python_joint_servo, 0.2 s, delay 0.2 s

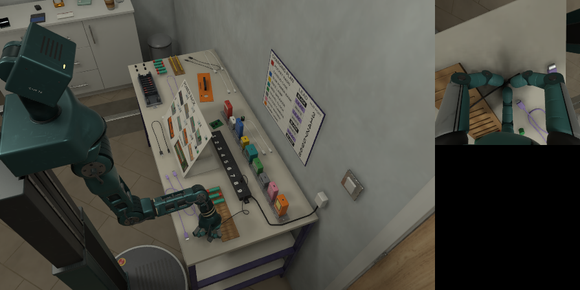R joints -2 0 89 -33 -73 -127, 380 -52 2, -17 -3 -98, -65 76 9, 16, tips 0 -17 137, 13 8 133, -14 8 137. Torso joints 824. Base. Camera 226 -608 1298, 22 60 -77, 95 -32 1
arm.servo_j([-0.030, -0.003, 1.547, -0.573, -1.275, -2.217])
arm.gripper.move(0.016)
arm.move_thumb(0.000, -0.017, 0.137)
arm.move_index(0.013, 0.008, 0.133)
arm.move_middle(-0.014, 0.008, 0.137)
torso.move(0.824)
base.move(0.000, 0.000, 0.000)

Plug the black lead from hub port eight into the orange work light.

arm.servo_j([-0.034, 0.004, 1.503, -0.581, -1.246, -2.193])
arm.gripper.move(0.018)
arm.move_index(0.015, 0.009, 0.138)
